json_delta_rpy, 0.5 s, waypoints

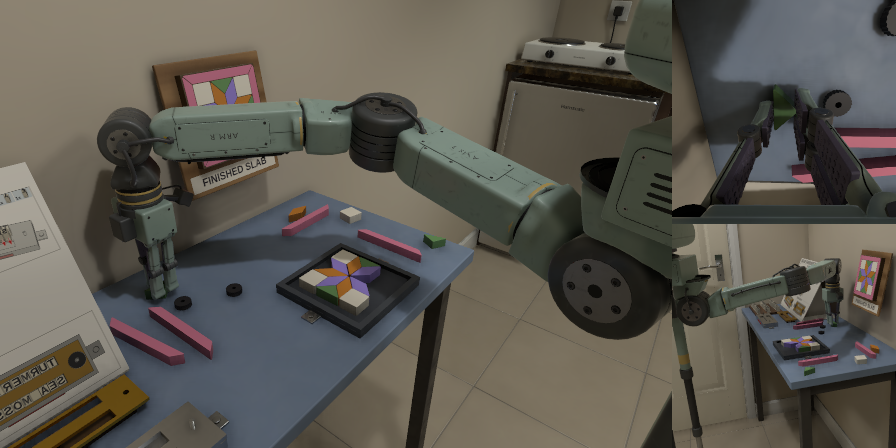R 746 361 31, 0 0 -100, -95 -31 0, 20. Base. Camera 71 487 486, 71 -51 -48, -58 -82 2

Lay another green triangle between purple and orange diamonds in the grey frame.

{"arm": {"position": {"x": -0.2, "y": -0.9, "z": 14.4}, "grip": 0.09}, "base": {"forward": 0.1, "left": -0.1, "turn_left": 0.0}}
